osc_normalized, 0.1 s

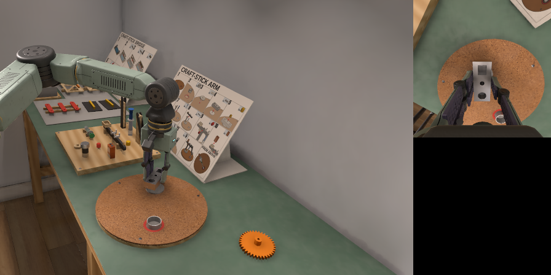R 648 -127 47, 0 0 -100, 38 -93 0, 34. Base. Camera 82 -665 560, 74 51 -44, 61 -78 13

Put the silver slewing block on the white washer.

[-0.001, 0.001, -0.036, 0.000, 0.000, 0.000, 0.60, 0.000, 0.000, 0.000]
